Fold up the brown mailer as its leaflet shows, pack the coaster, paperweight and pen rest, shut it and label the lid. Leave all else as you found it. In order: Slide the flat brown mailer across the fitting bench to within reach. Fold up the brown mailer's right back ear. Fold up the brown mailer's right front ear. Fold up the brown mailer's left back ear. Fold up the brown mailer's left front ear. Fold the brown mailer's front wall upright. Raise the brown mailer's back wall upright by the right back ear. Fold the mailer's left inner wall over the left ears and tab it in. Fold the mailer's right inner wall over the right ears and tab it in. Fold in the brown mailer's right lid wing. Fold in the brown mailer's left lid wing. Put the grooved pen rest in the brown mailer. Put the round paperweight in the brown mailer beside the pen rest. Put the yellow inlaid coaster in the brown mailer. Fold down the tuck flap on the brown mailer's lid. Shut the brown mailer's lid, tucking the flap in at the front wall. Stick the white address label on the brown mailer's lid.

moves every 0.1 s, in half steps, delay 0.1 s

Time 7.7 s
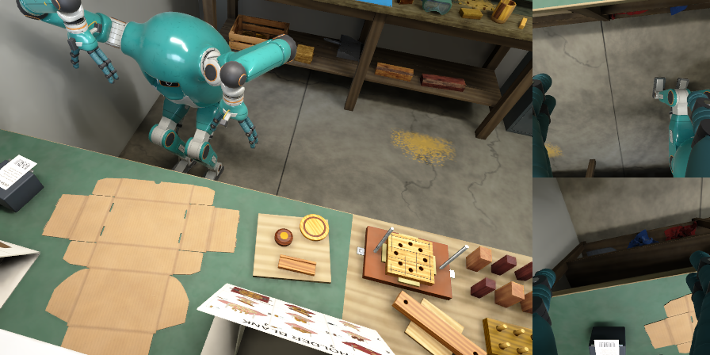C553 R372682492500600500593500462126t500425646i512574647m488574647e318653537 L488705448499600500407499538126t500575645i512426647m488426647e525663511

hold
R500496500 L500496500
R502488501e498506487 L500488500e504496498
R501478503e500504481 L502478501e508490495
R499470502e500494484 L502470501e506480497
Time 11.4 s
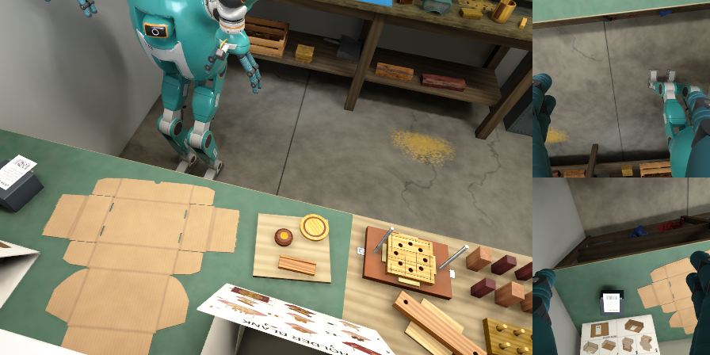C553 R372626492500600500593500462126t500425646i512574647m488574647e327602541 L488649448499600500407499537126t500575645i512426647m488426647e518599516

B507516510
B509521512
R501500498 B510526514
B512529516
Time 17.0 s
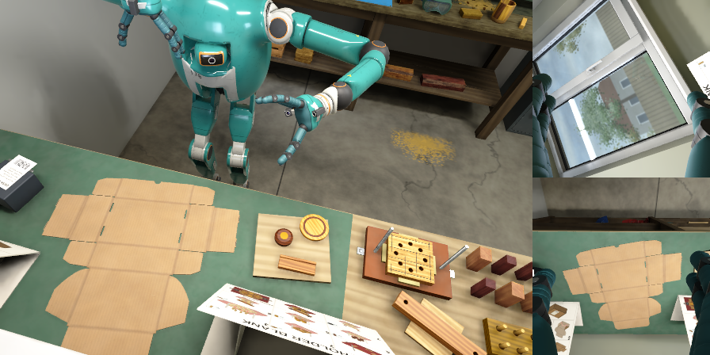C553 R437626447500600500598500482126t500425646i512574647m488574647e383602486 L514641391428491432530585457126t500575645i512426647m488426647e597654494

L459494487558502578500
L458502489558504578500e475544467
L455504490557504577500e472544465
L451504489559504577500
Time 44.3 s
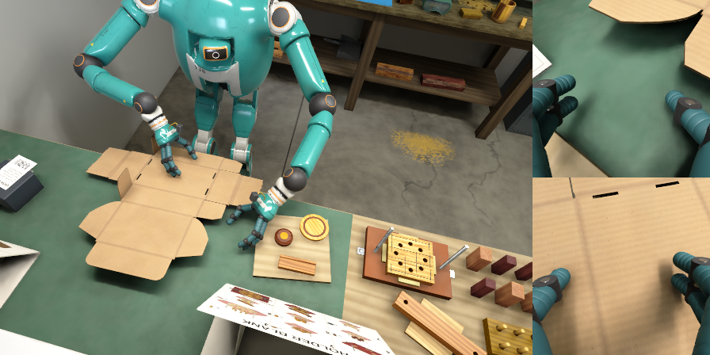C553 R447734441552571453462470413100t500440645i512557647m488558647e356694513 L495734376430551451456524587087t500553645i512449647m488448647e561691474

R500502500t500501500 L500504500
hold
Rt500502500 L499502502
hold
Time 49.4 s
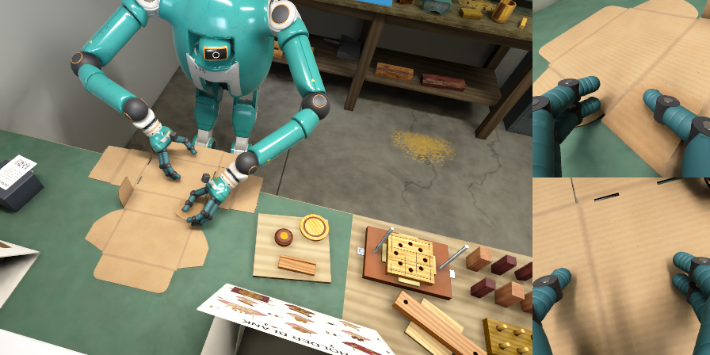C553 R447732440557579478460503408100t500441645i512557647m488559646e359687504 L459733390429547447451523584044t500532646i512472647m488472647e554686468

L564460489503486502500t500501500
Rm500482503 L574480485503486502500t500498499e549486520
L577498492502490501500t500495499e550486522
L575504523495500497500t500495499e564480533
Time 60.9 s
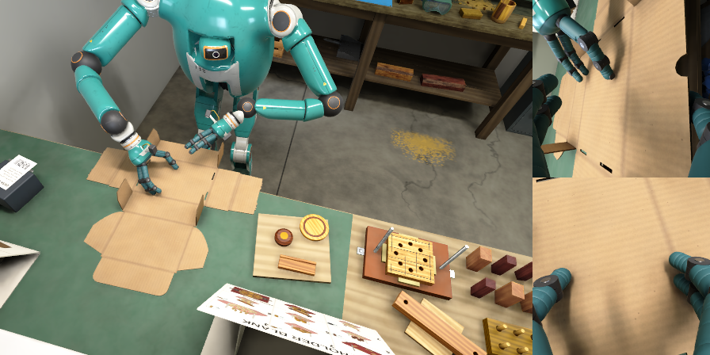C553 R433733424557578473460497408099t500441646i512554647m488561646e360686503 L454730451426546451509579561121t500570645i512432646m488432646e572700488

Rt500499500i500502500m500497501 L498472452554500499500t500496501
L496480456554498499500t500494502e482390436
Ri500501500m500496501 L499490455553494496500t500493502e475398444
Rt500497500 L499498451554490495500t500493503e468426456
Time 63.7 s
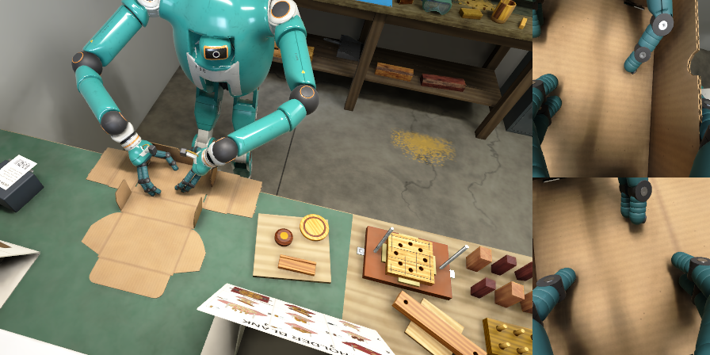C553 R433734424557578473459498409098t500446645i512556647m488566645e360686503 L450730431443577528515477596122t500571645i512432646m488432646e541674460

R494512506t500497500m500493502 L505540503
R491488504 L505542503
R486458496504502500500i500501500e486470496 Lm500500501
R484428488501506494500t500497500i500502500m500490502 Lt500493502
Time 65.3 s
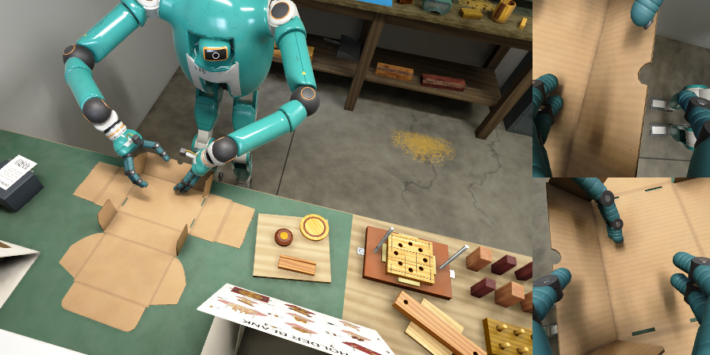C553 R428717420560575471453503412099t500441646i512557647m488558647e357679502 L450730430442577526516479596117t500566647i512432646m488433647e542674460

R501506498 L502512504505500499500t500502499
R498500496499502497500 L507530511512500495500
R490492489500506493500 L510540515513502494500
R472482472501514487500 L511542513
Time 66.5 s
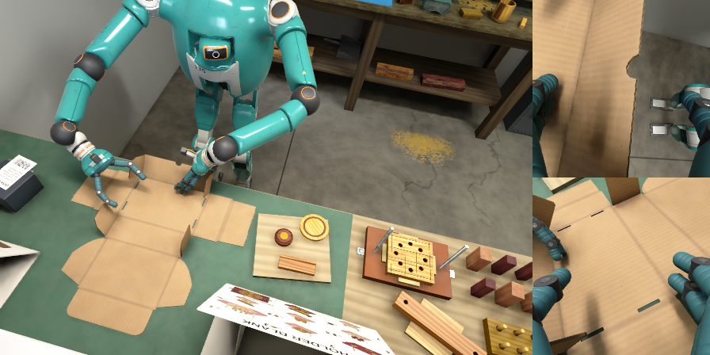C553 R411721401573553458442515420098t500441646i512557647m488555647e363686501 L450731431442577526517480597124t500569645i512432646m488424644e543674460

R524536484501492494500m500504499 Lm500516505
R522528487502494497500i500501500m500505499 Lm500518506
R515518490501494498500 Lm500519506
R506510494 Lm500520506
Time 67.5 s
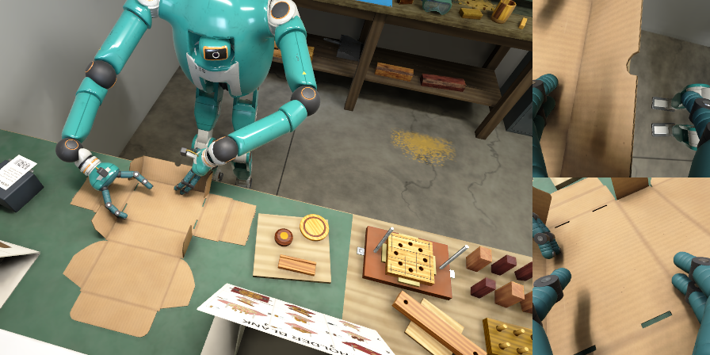C553 R416728398578550463448518416100t500441646i512558647m488559646e375687493 L450731430442577525516481597123t500569645i512432646m488426645e543674460

Rm500501500 Lm500528506
Lm500529506
Lm500529506
Rm500499500 Lm500528506
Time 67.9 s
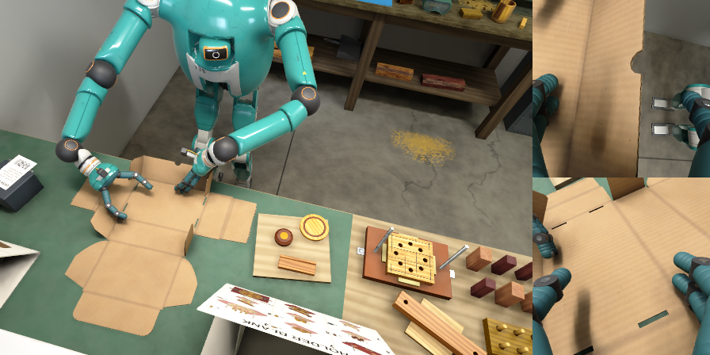C553 R416728398578550463448518416100t500441646i512558647m488559647e375687493 L450731430442577525516481597121t500569645i512432646m488430646e543674460

Rt500502500i500498500m500498500
R505492503501492498500t500511500i500490500m500489500 L508542514
R512480512501484498500t500511500i500489500m500488500 L506546513m500526505
R510476518499486497500t500501500i500499500m500499500
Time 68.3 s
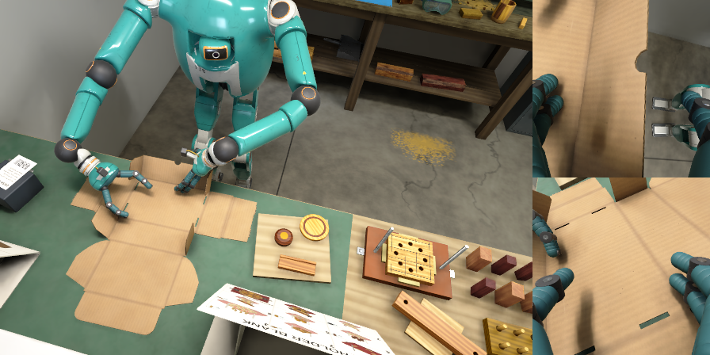C553 R417727399580550466452518414089t500447646i512553647m488554647e376686492 L450731430442577525516481597119t500569645i512432646m488434647e543674460

R503478518497492494500t500506500i500495500m500495500 Lm500523504
R499480521496496491500t500498500 Lm500522504
R500480519494498490500t500501500i500496500 Lm500521504
R500484516495500492500t500502500i500498500 L508546518m500520504
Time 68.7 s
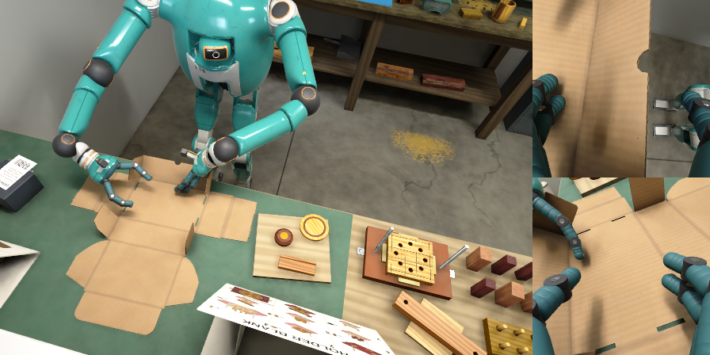C553 R418721404584545469458518411080t500450646i512547647m488548647e372687495 L450731429441577524515481597118t500569646i512432646m488435647e543674460

R500488512497500494500t500508500i500494500m500494500 Lm500519504
R500494504t500501500i500499500m500499500
R501498498499500497500t500504500i500496500m500496500 Lm500518504
R499502497t500498500i500502500m500502500
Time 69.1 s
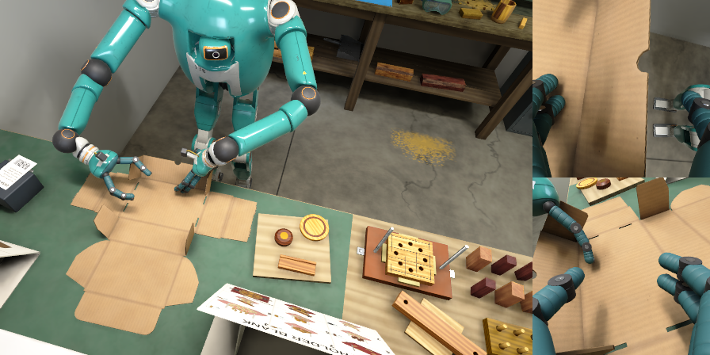C553 R418718406585541468458518411073t500454646i512544647m488544647e368690499 L450731429441577524516481597118t500569645i512432646m488435647e543674460

Lm500517504
hold
Lm500516504
R499504495 Lm500516504
Lm500515504
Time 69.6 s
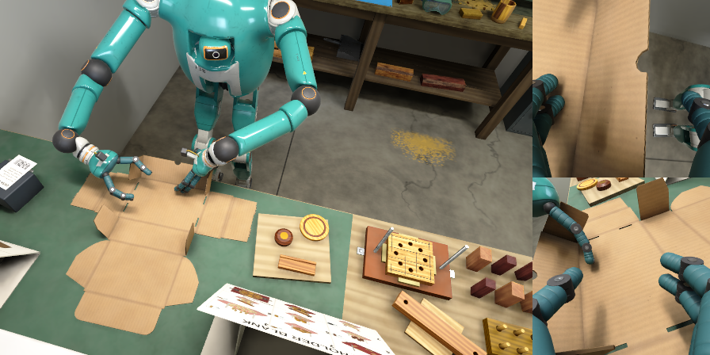C553 R418718406586541468458518411075t500453646i512545647m488546647e368690499 L450731430441577524516481597119t500569645i512432646m488435647e543674460

Lm500515504
Lm500514504
hold
Lm500514504
R500502500
R502498513498502496500e480510523 L506544513m500513503
R502494524493504491500 L506542513
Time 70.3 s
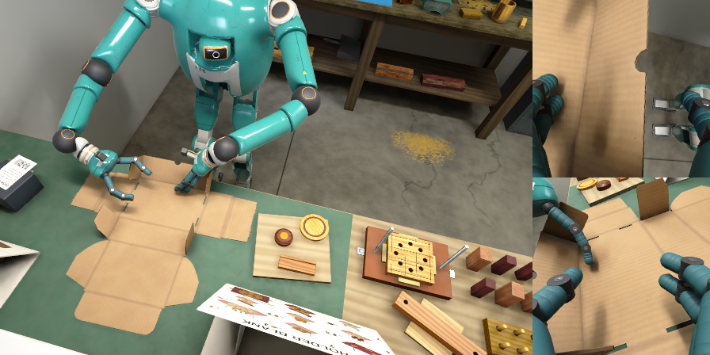C553 R418718406586541468458518411076t500453646i512546647m488546647e368690499 L450731430441577524516481597119t500569645i512432646m488434647e543674460

R503492534491504488500
R506494541489504487500 Lm500512503
R509498545488506486500
R509502545483506485500 Lm500511503
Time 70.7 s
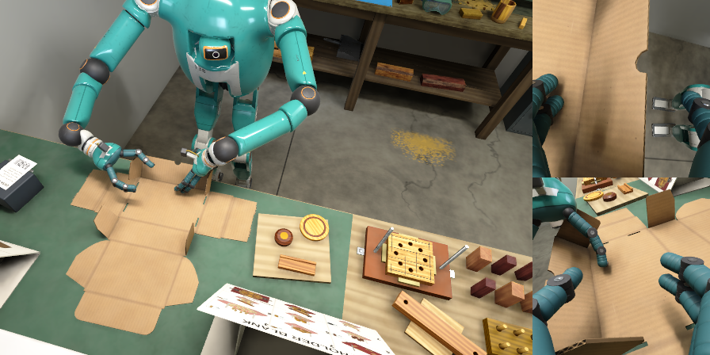C553 R419716414587532463457515411076t500453646i512546647m488546647e362697510 L450731430442577525516481597119t500569645i512432646m488434647e543674460

R507508544482504487500
R506512536482502492500 Lm500511504
R504514521480500498500 Lm500511504
R502516508481498500500
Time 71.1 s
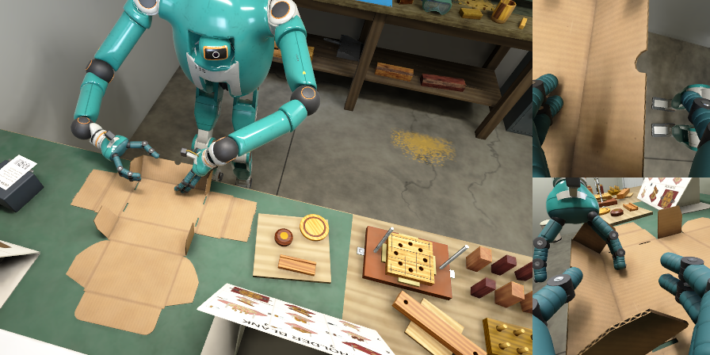C553 R421717424588519456454507411076t500453646i512546647m488546647e360707523 L450731430442577525516480597119t500569645i512432646m488433647e543674460

R501516503482498503500 Lm500511503
R501518503482498503500
R502514501485498503500 Lm500510503
R500512500492500502500
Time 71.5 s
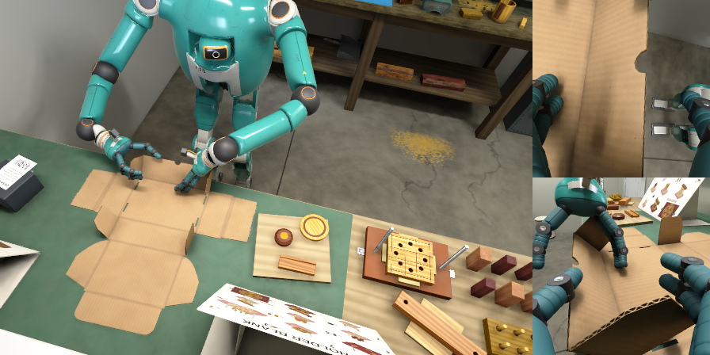C553 R421719426588513455455493411076t500453646i512546647m488546647e363711526 L450731430442577525516480597119t500569645i512432646m488433647e543674460

R501508498497500501500
R501506498500500500500 Lm500509503
hold
hold
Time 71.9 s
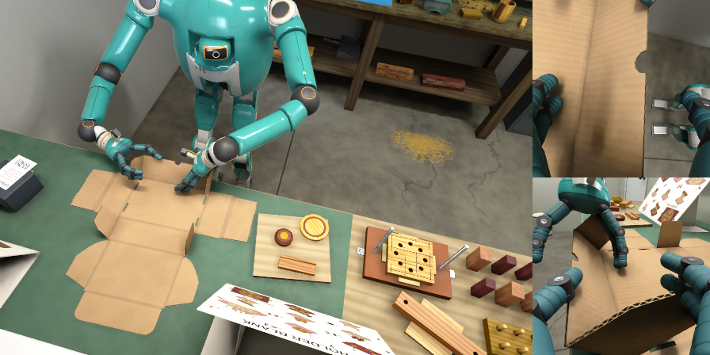C553 R421720426588512454456487411076t500453646i512546647m488547646e364712527 L450731430442577525516480597119t500569645i512432646m488433647e543674460

R499496497t500507500i500494500m500499501 L507542511m500509503
R500486500t500512500i500489500m500500501 L507540511
R500476500i500488500m500499500 Lm500508503
R497468498t500511500i500488500m500501500e481486500
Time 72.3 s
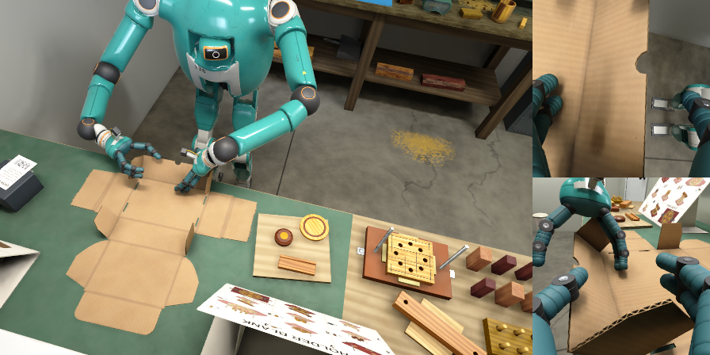C553 R421718427588512454456488411065t500460646i512539647m488547647e363712527 L450731430442577525516480597120t500569645i512432646m488433647e543674460

R485456486t500503499i500498499m500495499e479476488
R471454471502502501500t500511497i500492498m500487499e483470478
R459472455505512508500t500503500i500497500m500493500e481466477
R452496444511522513500m500489500 Lm500508503
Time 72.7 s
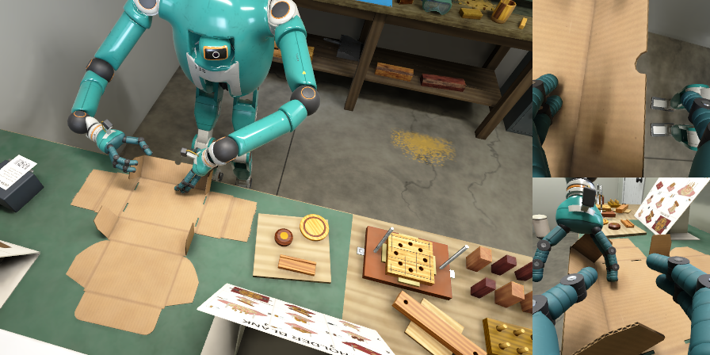C553 R417708423587514453454488412048t500470644i512530646m488540646e359707525 L450731430442577526516480597120t500569645i512432646m488433647e543674460

R448506439510524515500t500504500i500497500m500496500
R447506436508522514500t500515496i500489497m500488498
R447510436511520513500t500499500i500500501m500495500
R449510437511520513500t500496501i500502501m500499500
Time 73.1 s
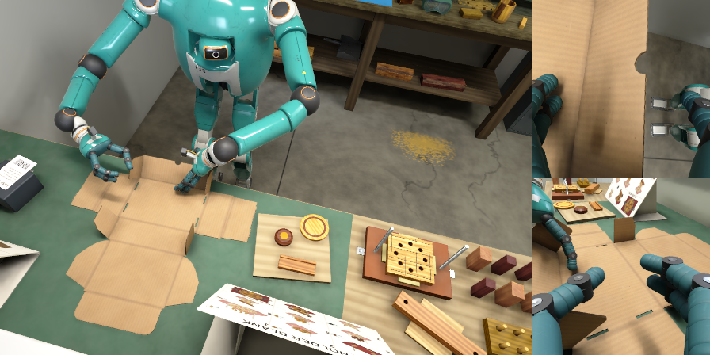C553 R406709410576526440441488420032t500478643i512524645m488531646e356700520 L450731430442577526516480597120t500569645i512432646m488432647e542674460

R449508437509520512500t500491502i500506501m500499501
R447508436509520512500i500503500
R450508436510522515500
R451512437510524515500 Lm500507502
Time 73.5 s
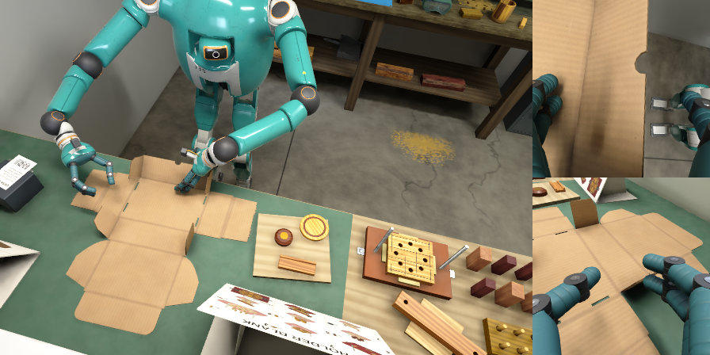C553 R394710396563538432431488429041t500471645i512529646m488529646e357692511 L450731430442577526516480597120t500569645i512432646m488432647e543674460

R455524439508526514500
R460538442507528511500
R473556452505526508500
R487570462500522504500 Lm500507503
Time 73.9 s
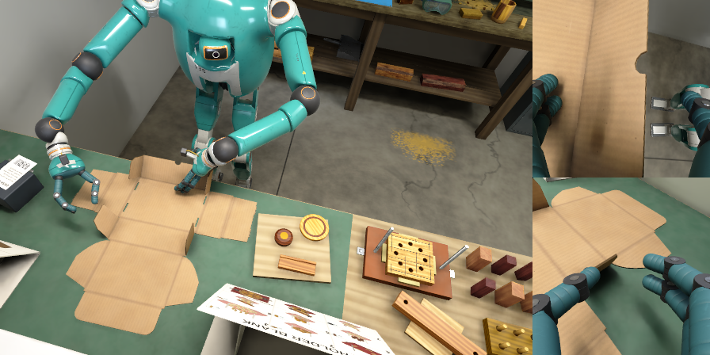C553 R385716383545547424420484442041t500470645i512529646m488529646e361686503 L450731430442577526516480597120t500569645i512432646m488432646e542674460

R499574467498522503500e532518484
R508562470498520503500
R529518475500508504500
R552478479500496504500
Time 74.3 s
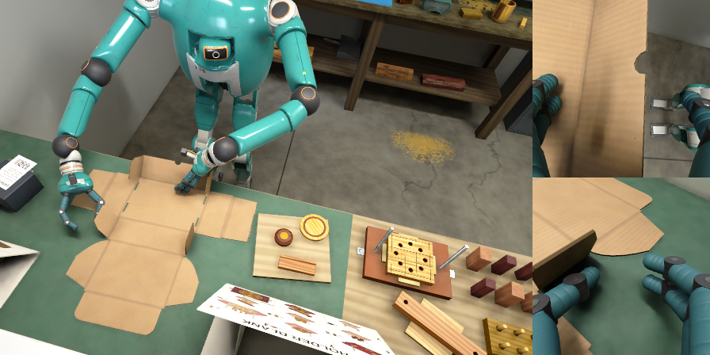C553 R385729377533547418413482454041t500470645i512529646m488529646e368690499 L450731430442577526516480597120t500569645i512432646m488432646e543674460

R568474480498488503500
R573498478501484503500
R569520478501484503500
R561538480498484503500 Lm500507503
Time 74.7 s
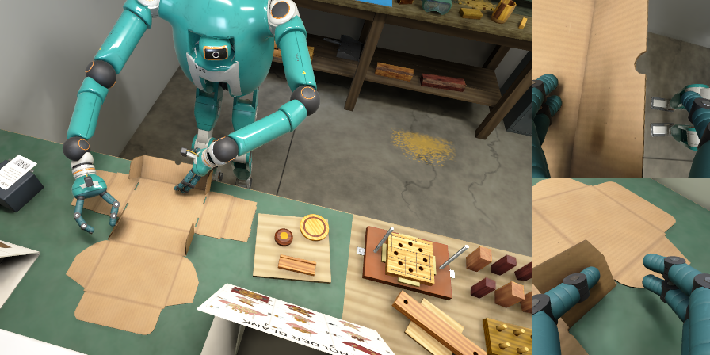C553 R400725373539547421418479447041t500470645i512529646m488529646e374687494 L450731430442577526516480597120t500569645i512432646m488432647e543674460

R544546484499488502500
R528540488499492502500
R513528494499494502500t500499501
R501518498502498501500
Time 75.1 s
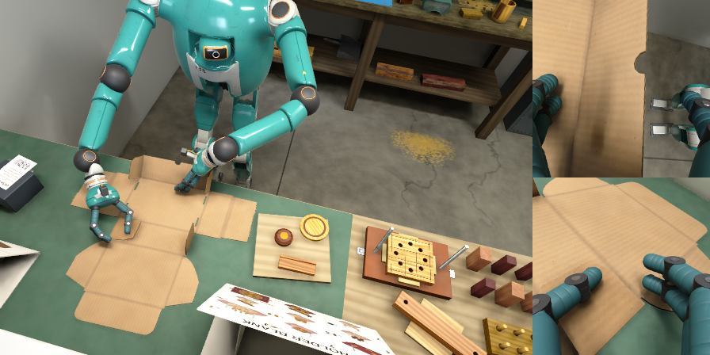C553 R409732371545546424423477440038t500474644i512529646m488529646e388685487 L450731430442577526516480597120t500569645i512432646m488432647e543674460

R487504499503504502500t500494502
R471486502503510502500t500492502
R454470510503512499500
R442462515502514497500t500497501
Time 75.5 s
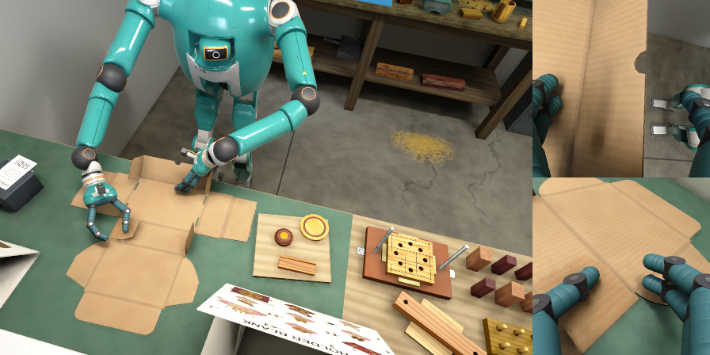C553 R405729372542547423421478443043t500469646i512529646m488529646e385687489 L450731430442577526516480597120t500569645i512432646m488432647e543674460

R434478514502514497500
R432496513501512498500t500501499
R440510511499508497500t500503499e467502520
R455514509499506497500e480502514
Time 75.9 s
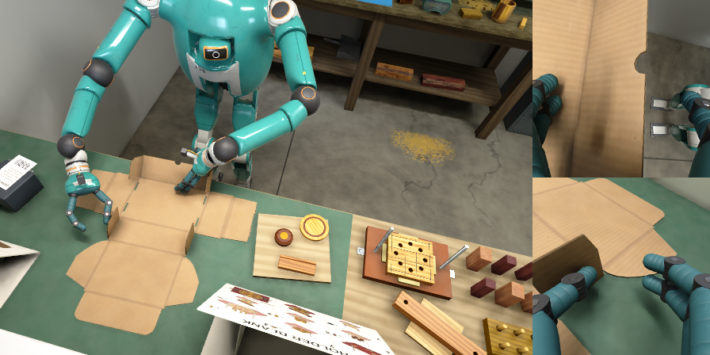C553 R391725375536547419415480451044t500468646i512529646m488529646e371688496 L450731430442577526516480597120t500569645i512432646m488432647e543674460

R476512502e493502508 Lm500507502
hold
hold
hold
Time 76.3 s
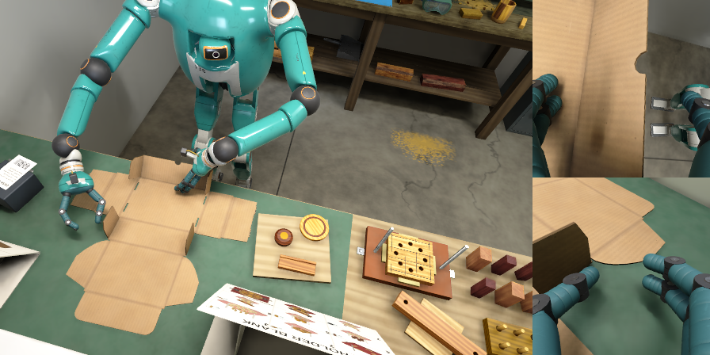C553 R386726376534547418414480452042t500470646i512529646m488529646e369688498 L450731430442577526516480597120t500569645i512432646m488432646e543674460

R498474499t500499500i500502500m500502500
R499444502502500501500t500490500i500510500m500510500
R510432511506494501500t500482500i500518500m500519500
R531438523512486503500t500478500i500522500m500522500
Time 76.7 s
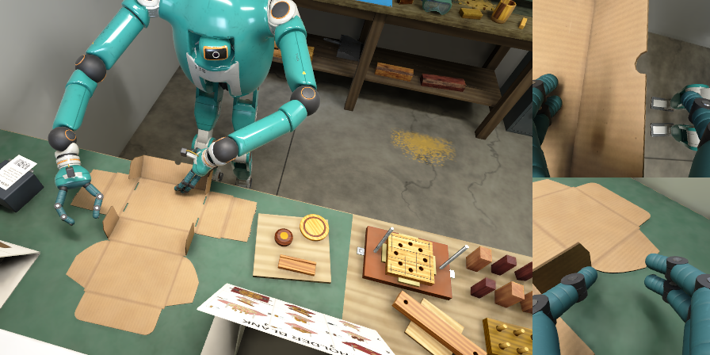C553 R387718377535547419415480452051t500465646i512534647m488533647e365685499 L450731430442577526516480597120t500569645i512432646m488432646e542674460

R553460531523474504500
R574486536534462506500
R585496541538456506500
R588496543540454507500 L508540510m500507503
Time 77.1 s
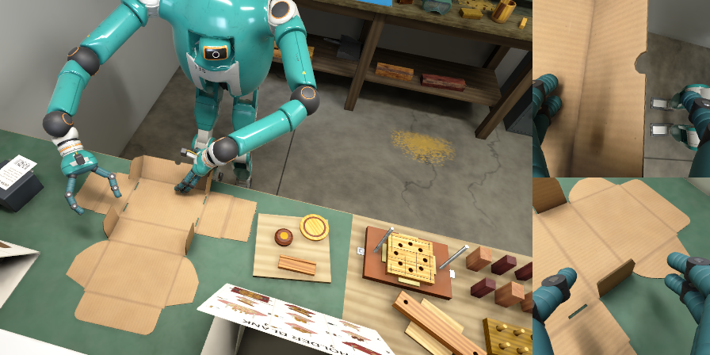C553 R400710386548563439428488431088t500446646i512552647m488552647e363677496 L450731430442577526516480597120t500569645i512432646m488432646e542674460

R587498542539454509500 L508532510
R586502539537456508500 L508524510
R577522534529466506500 L507512511
R569546529519478504500 L508502514
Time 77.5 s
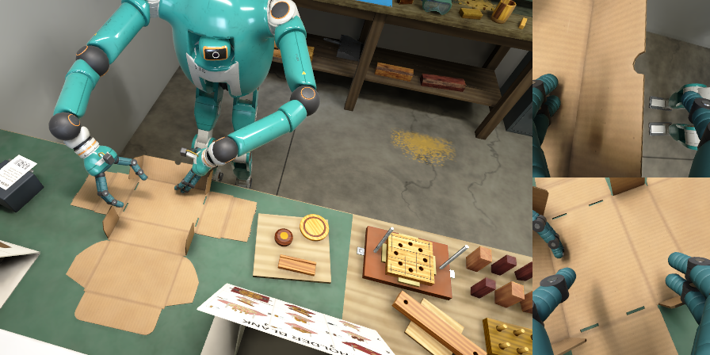C553 R419710396559578477455507411090t500446646i512553646m488552647e376668485 L450730431443577527516478596121t500569645i512432646m488431646e542674460

R553574520511490502500 L504498516511498497500
R540588512 L501494522503498499500
R522574506 L498492522500498500500e520488502
R508552502 L499494521497496501500m500496498
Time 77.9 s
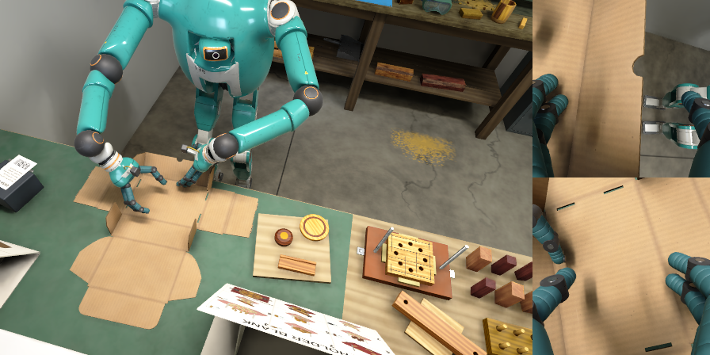C553 R430726400559580486462512408090t500446646i512553646m488552647e386673483 L451729434443577528515476596117t500569645i512432646m488438649e545674460

R502542501 L502496517497498501500m500494498
R500540500 L502498513497498501500m500494498
R501536503 L499500509
R499542509 L501506503
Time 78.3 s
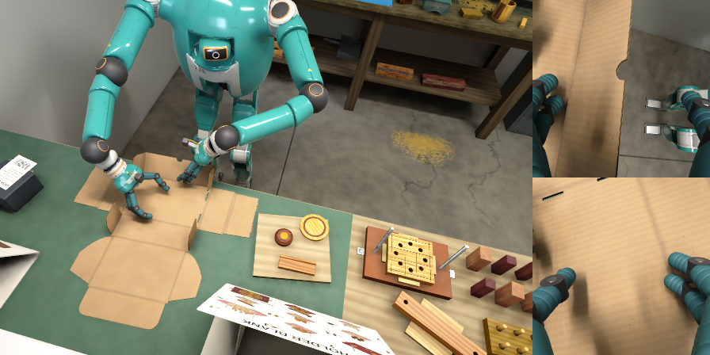C553 R431731400559579484461510408089t500446646i512553646m488550646e390675483 L451727438442578525513479597119t500569645i512432646m488433647e548671460

R502542524m500504502e475526515
R505540547e447536531
R508540570512500500500m500502503
R507540583m500493503
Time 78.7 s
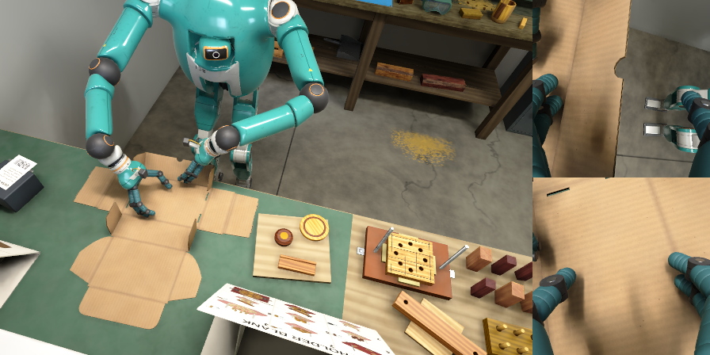C553 R432732404558579481462506408095t500446646i512553646m488563644e382679486 L451727438442578525513478597120t500569645i512432646m488432647e549671461

R504538579m500485504
R505536566m500477505
R506534557m500472506
R505536554m500468506
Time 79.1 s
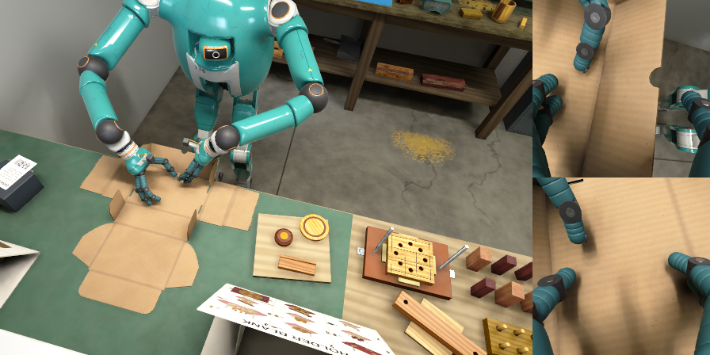C553 R434733417557579479461504408100t500446646i512553646m488573643e368685496 L451727438442578525513478597120t500569645i512432646m488432647e549672461

R504536549m500464505
R502536543m500461505
R502538532m500460503
Rm500458503
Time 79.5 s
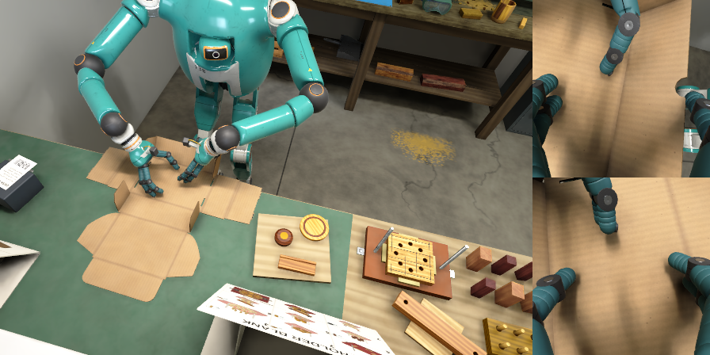C553 R435732424557579478461503408098t500446646i512553646m488569644e363686501 L451727438442578526513478597123t500572644i512432646m488432647e549671461

Rm500455502 L499502495500500500500t500495501
Rm500455501 Lt500494502
Rm500453500 Lt500493502
Rm500456499 Lt500492503
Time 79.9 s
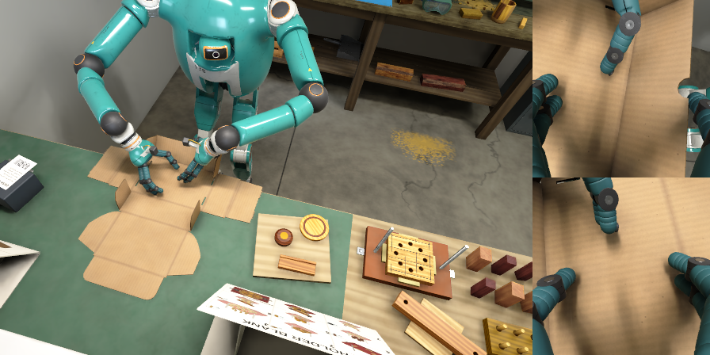C553 R434732424557579478461503408093t500446646i512553646m488559645e363686501 L451727438443578526514478597124t500574644i512432646m488432647e548671461

Rm500460498 Lt500491503
hold
Rm500477499 Lt500493502
Rm500486501 Lt500494502
